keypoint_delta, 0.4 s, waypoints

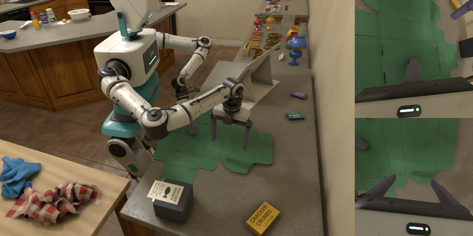R 171 673 732, 1 100 0, 86 -1 -51, 125. L 24 763 923, 21 79 -57, -25 -52 -82, 0. Base. Camera 781, -4 59 81, 100 7 0

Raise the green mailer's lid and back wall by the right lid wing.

R560558484497493517482506494 L501512501500502501502506509 B500500500
